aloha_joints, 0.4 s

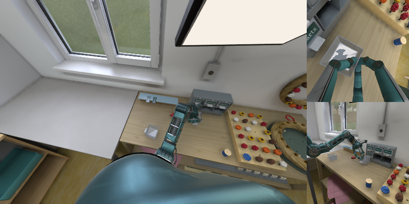R joints 46 19 100 -16 -71 150, 344 -427 71, -30 -48 -82, -86 51 1, 0, tips 0 -10 152, 6 3 152, -6 3 151. Torso joints 644. Base. Camera 101 -26 732, 59 -21 -78, -33 -94 0
[0.798, 0.331, 1.741, -0.276, -1.234, 2.626, 0.00, 0.000, -0.010, 0.152, 0.006, 0.003, 0.152, -0.006, 0.003, 0.151, 0.644, 0.000, 0.000, 0.000]

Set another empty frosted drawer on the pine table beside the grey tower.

[0.792, 0.335, 1.692, -0.286, -1.187, 2.657, 0.09, 0.000, 0.009, 0.140, -0.016, -0.010, 0.135, 0.015, -0.009, 0.135, 0.644, 0.000, 0.000, 0.000]
